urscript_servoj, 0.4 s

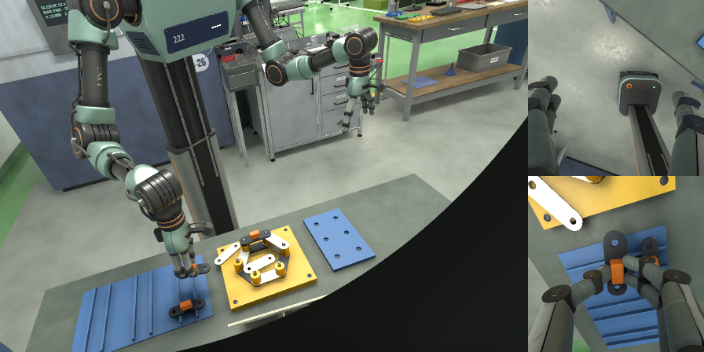R joints 0 27 91 27 -91 43, 417 -395 90, 0 0 -100, 73 -68 0, 10, tips 0 -12 144, 12 15 147, -12 15 147. L joints 18 4 97 5 -115 91, 497 260 210, 0 0 -100, 0 -100 0, 126, tips 0 75 145, 12 -74 147, -12 -74 147. Torso joints 945. Base. Camera 937 -578 680, -61 55 -58, 73 67 -14
servoj([-0.0038, 0.4692, 1.5904, 0.4657, -1.5842, 0.7586]) # right
rq_move(236) # right
set_thumb([0.000, -0.012, 0.144]) # right
set_index([0.012, 0.015, 0.147]) # right
set_middle([-0.012, 0.015, 0.147]) # right
servoj([0.3105, 0.0752, 1.6956, 0.0801, -2.0059, 1.5816]) # left
rq_move(0) # left
set_thumb([0.000, 0.075, 0.145]) # left
set_index([0.012, -0.074, 0.147]) # left
set_middle([-0.012, -0.074, 0.147]) # left
set_torso([0.945])
set_base([0.000, 0.000, 0.0000])

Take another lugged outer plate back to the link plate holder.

servoj([-0.0565, 0.4958, 1.4678, 0.4985, -1.4275, 0.4859]) # right
rq_move(255) # right
set_thumb([0.000, 0.013, 0.130]) # right
set_index([0.012, -0.007, 0.136]) # right
set_middle([-0.012, -0.009, 0.136]) # right
servoj([0.3118, 0.0756, 1.6924, 0.0798, -2.0043, 1.5811]) # left
set_base([0.000, 0.000, -0.0001])
